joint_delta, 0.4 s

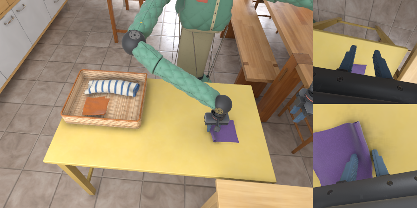R joints 82 18 -100 83 -98 74 61, 835 58 14, 4 2 -100, 10 -99 -2, 31. L joints 101 54 -107 94 95 -81 -51, 837 379 203, 0 0 -100, 100 0 0, 37. Torso joints 643. Base. Camera 1398 -185 943, -60 -6 -80, -11 99 1

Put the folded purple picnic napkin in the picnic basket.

R498497499497499499501494 B500500500
